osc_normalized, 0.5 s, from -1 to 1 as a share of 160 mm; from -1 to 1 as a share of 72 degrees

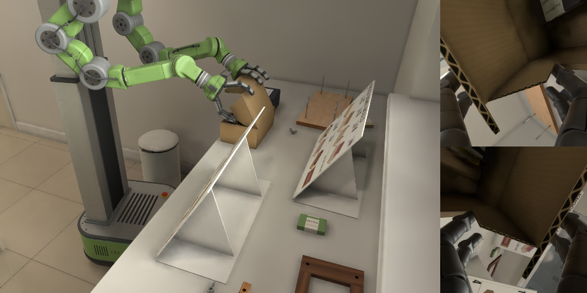R 578 -156 160, 86 -7 -50, 50 31 81, 99, tips 19 -57 147, 18 58 147, -18 57 146, -18 -57 146. L 624 21 158, 79 -36 -50, -29 51 -81, 99, tips 19 57 147, 18 -58 146, -18 -57 146, -18 57 146. Base. Camera 707 -1332 723, -15 84 -53, 98 17 0

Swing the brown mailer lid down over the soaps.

[-0.023, 0.009, -0.017, 0.000, 0.000, 0.000, -0.56, -0.005, -0.007, -0.001, 0.000, 0.000, 0.000, 0.000, 0.000, 0.000, 0.000, 0.000, 0.000, -0.022, 0.007, -0.014, 0.000, 0.000, 0.000, -0.58, -0.001, 0.006, -0.006, 0.000, 0.000, 0.000, 0.000, 0.000, 0.000, 0.000, 0.000, 0.000, 0.000, 0.000, 0.000]
